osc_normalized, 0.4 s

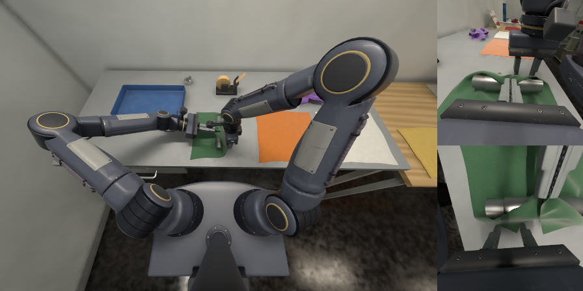R 370 -51 868, 0 0 -100, 100 8 0, 42. L 417 31 903, 0 -95 -31, -100 0 0, 3. Base. Head 0 63. Camera 36 1 1488, 45 0 -89, 0 -100 0

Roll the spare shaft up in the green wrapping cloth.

[0.001, 0.000, -0.031, 0.000, 0.000, 0.000, 0.29, 0.000, 0.000, 0.000, 0.000, 0.000, 0.000, 0.89, 0.000, 0.000, 0.000, 0.000, 0.000]
